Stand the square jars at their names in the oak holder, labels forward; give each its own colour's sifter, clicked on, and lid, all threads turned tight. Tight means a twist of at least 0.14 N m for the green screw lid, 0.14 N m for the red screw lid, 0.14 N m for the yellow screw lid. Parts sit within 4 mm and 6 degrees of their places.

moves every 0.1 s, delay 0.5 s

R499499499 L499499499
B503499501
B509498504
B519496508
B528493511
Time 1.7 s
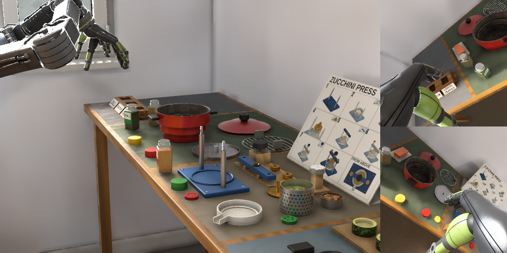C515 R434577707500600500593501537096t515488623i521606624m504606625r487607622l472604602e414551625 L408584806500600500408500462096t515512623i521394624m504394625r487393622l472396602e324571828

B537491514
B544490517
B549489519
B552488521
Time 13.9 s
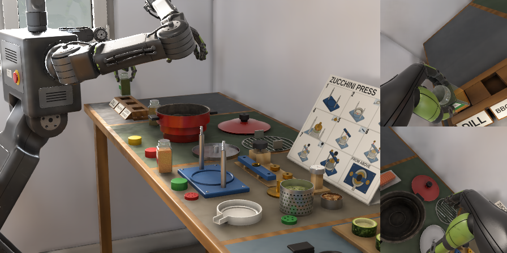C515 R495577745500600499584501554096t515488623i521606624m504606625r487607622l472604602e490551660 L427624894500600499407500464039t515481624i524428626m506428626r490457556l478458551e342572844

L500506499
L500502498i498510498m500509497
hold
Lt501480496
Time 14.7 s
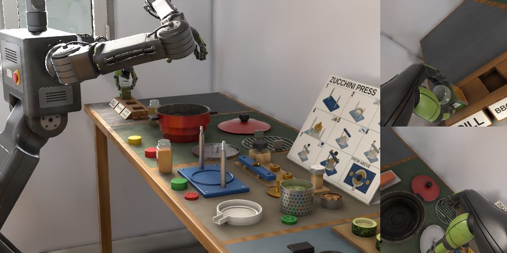C515 R495577745500600499584501554096t515488623i521606624m504606625r487607622l472604602e490551660 L427633894500600500407500464039t515481624i524428626m507428626r490457556l478458551e343575844

L499491499t500503500i500497500m500497500
L500483498t500505500i500495500m500495500
L501472496500501500500t500516499i499482499m500483499r500502503l501502503
L502466492500504500500t500514500i500484500r500501503l500501503
L507467479500513500500t500509500i500489500r500502507l500501504
L513472465500523500500m499497500r500500504l500501502e504492501
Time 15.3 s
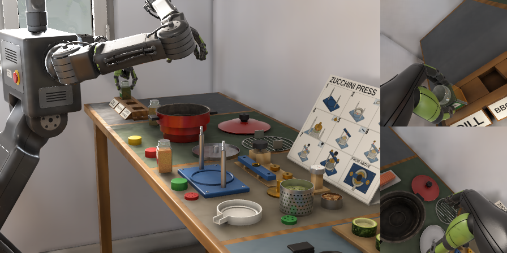C515 R495577745500600499584501554096t515488623i521606624m504606625r487607622l472604602e490551660 L427632894500600500407500464041t515482624i524427626m507427626r490457556l478458551e343575844

L520482453500531500500r500500504l501502504e510495502
L523491446500536500500r500500502e516499502
L524498441500539500500r500500502l501501503e522502503
L525499440500540500500
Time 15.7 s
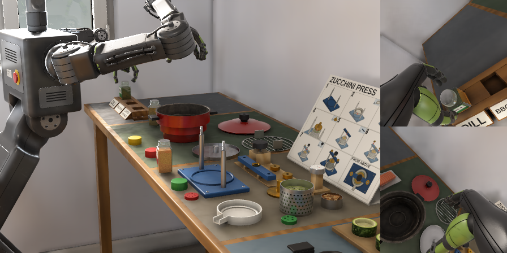C515 R495577745500600499584501554096t515488623i521606624m504606625r487607622l472604602e490551660 L427623893500600500406500466068t515495624i523412625m507413625r490458559l478459553e342572844

L525500440500540500500r500501501l500500501
L524500440500540500500r500501501
L524501440500540500500
L524501441500539500500r500500501e547501494
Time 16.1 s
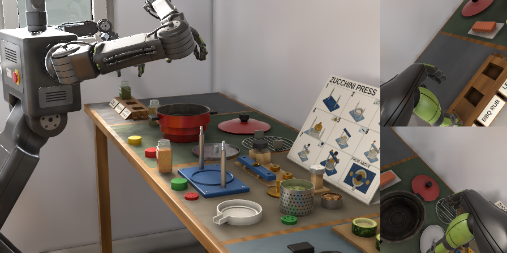C515 R495577745500600499584501554096t515488623i521606624m504606625r487607622l472604602e490551660 L435615876500600500400500507073t515497624i524409626m506410625r490459564l478461557e345570844

L524501441500539500500e552500490
L524501441500539500500e555502485
L523506444500537500500e554503481
L520510450500533500500
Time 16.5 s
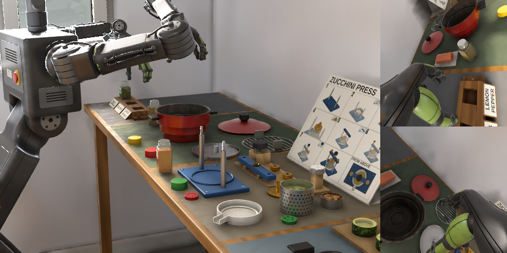C515 R495577745500600499584501554096t515488623i521606624m504606625r487607622l472604602e490551660 L446615851500600500422500562073t515497624i524409626m506410625r490460565l478461559e358572845

L514511463500524500500
L508508477500515500500
L503505490500507500500
hold
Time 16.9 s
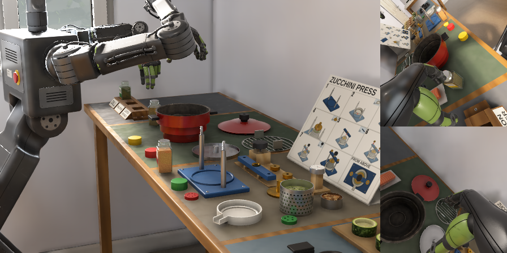C515 R495577745500600499584501554096t515488623i521606624m504606625r487607622l472604602e490551660 L457616826500600500469500595073t515497624i524409626m506410625r490460566l478461559e379573841

hold
hold
hold
hold
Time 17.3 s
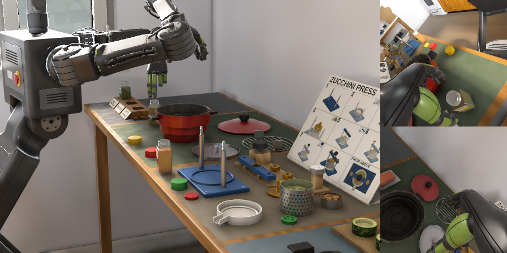C515 R496577745499600499584501554096t515488623i521606624m504606625r487607622l472604602e490551660 L464621809500600500507500600073t515497624i524409626m506410625r490460566l478461559e395575834

L498499500
L498500501
hold
hold
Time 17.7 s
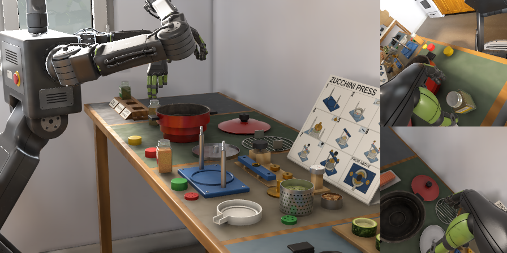C515 R496577745500600499584501554096t515488623i521606624m504606625r487607622l472604602e490551660 L464621809500600500508500600073t515497624i524409626m506410625r490460566l478461559e396575833

hold
L499503501500503500500
L499508502500505500500
L499515502501505500500
L499520501
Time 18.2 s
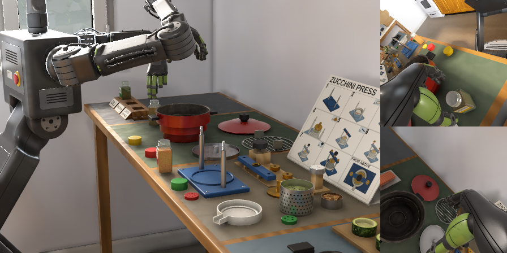C515 R496577745500600499584501554096t515488623i521606624m504606625r487607622l472604602e490551660 L464622809500600500508500600073t515497624i524409626m506410625r490460566l478461559e396575833

L498522500
L498520500
L499514500
L500507500e504502497
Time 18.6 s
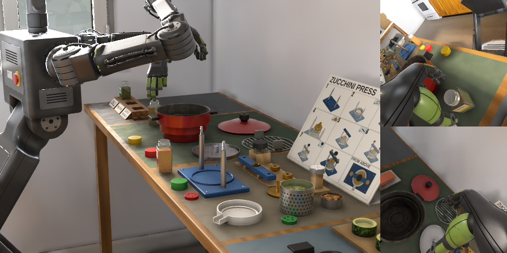C515 R496577745500600499584501554096t515488623i521606624m504606625r487607622l472604602e490551660 L464624810500600500513500599073t515497624i524409626m506410625r490460566l478461559e397576832

L499502500e503499498
Le502498499
hold
hold
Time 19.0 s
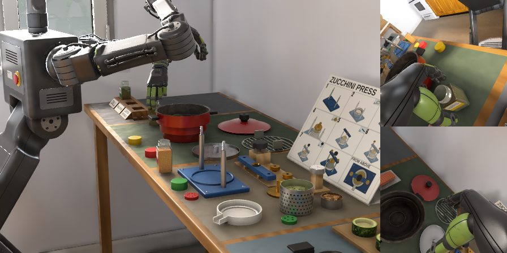C515 R496577745500600499584501554096t515488623i521606624m504606625r487607622l472604602e490551660 L464634810500600501514499599073t515497624i524409626m506410625r490460566l478461559e397580832

hold
L499499499
Lt500489500i500511500m500512500
L499500499
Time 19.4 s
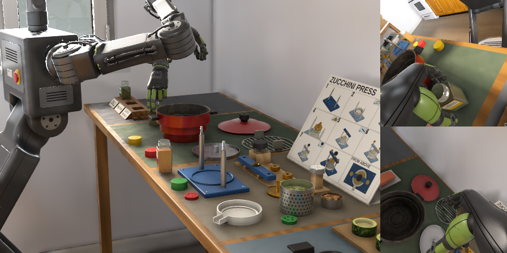C515 R496577745499600499584501554096t515488623i521606624m504606625r487607622l472604602e490551660 L464635810500600501514499599073t515497624i524409626m506410625r490460566l478461559e398581831

Lt500489500i500510500m500512500
Lt500490500i500511500m500511500
Lt500490500i500505500m500505500
Li500506500m500499500
Lt501492499i500506499m500505499
Lt503470491i498519496m500519494r500500497l501499498
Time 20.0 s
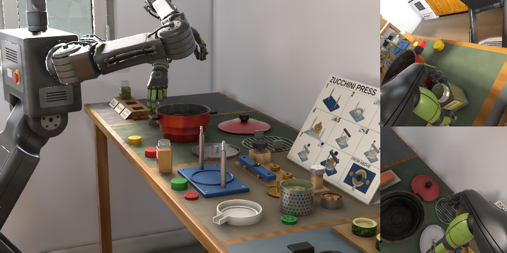C515 R496577745500600499584501554096t515488623i521606624m504606625r487607622l472604602e490551660 L464635810500600501514499599057t515490625i524417626m506418625r490460566l478461559e398581831

Lt506452477i497530490m499528488
L499496500t506450476i497529490r500500497l501499497
L499490500t505453479m499526490r500500497
L498482502500497500500t504459484i497524493m500522493r500500497l500500498
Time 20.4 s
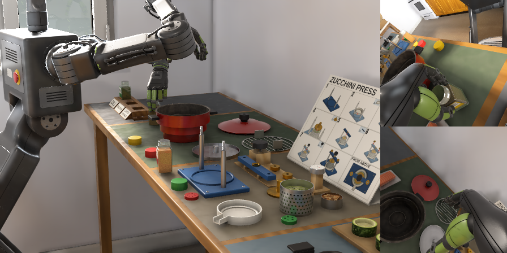C515 R496577745500600499584501554096t515488623i521606624m504606625r487607622l472604602e490551660 L464635810500600501514499599042t515481625i524425626m506424626r490460566l478461559e398581831

L495476505500491500500t503466488i497521494m500518494r500500497l500500498
L492472512500480500500t502473492i498516496m500515495r500500497l500500498
L488473519499469499500t501482496i499512498m500510497l500499498
L486477524499462499500t501486497i500510498m500508498r500499497l500499498e454488522
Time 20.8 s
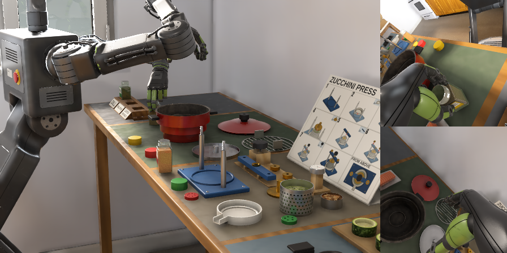C515 R496577745500600499584501554096t515488623i521606624m504606625r487607622l472604602e490551660 L464635810500600501514499599037t515479624i524427626m505427625r490459563l479460557e398581831

L485479526500459500500t500490498i499508499m500506499l500499498
L485482526500457500500t500492499i499506499m500505499r500499498l500499498
L486487526500457499500t501489499i499507499r500499499
L486493526499457500500t501482497i499509498m500508498
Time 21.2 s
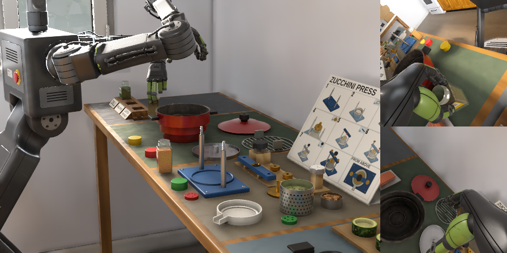C515 R496577745499600499584501554096t515488623i521606624m504606625r487607622l472604602e490551660 L463626813500600501499499600038t515480625i523427626m506427626r490460560l479460554e392577835

L486497526499457500500t502474493i499513497m500511496
L486501526500457500500r499499499e465492502
L486504525500457500500t502476494e470492500
L486505525500458500500t502477495m499511497
